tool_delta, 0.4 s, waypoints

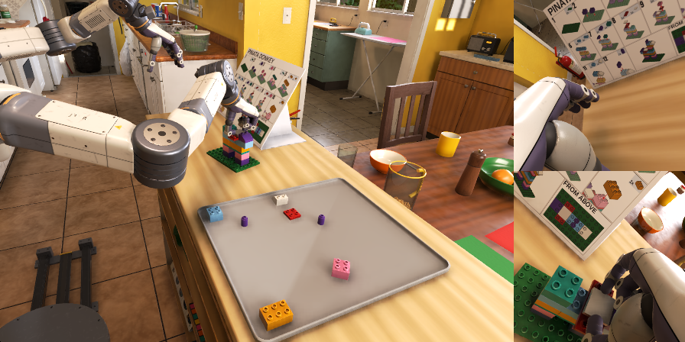R -37 397 912, -7 100 6, 75 1 66, 16, tips 17 25 106, 17 68 108, 6 44 64, -10 41 58, -22 42 52. L -291 247 1106, 0 100 0, -69 0 -72, 96, tips 15 12 123, 21 -106 124, 4 -106 125, -13 -107 122, -28 -104 102. Camera 495, 2 50 87, 100 -4 0

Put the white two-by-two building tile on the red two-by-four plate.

R502500501500500500485t500502499i500495498m500500500r500500500l500500500 L500500500
